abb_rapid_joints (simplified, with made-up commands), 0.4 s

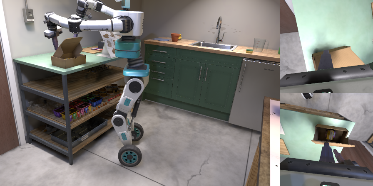R joints 111 -2 -90 86 -88 99 -69, 450 48 1079, 31 -15 -94, 43 90 0, 0. L joints 86 19 -78 60 -86 83 13, 603 63 976, 5 -33 -94, -47 -84 27, 0. Torso joints 374. Base. Camera -134 1727 1307, 3 -93 -37, -100 -6 5
T_ROB_R: MoveAbsJ [111.0,-1.5,-89.9,85.7,-87.5,98.7,-68.7], v10, fine, tool0;
T_ROB_R: g_MoveTo 0.0;
T_ROB_L: MoveAbsJ [86.3,19.2,-78.1,60.4,-85.7,82.7,12.8], v10, fine, tool0;
T_ROB_L: g_MoveTo 0.0;
Set_torso [374.4];
Set_base [0.0,0.0,0.0];

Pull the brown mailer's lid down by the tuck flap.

T_ROB_R: MoveAbsJ [107.6,-4.8,-92.6,92.3,-89.6,95.8,-59.2], v200, fine, tool0;
T_ROB_L: MoveAbsJ [82.4,16.7,-80.3,64.1,-88.7,77.5,18.0], v200, fine, tool0;
Set_base [0.1,0.0,0.0];
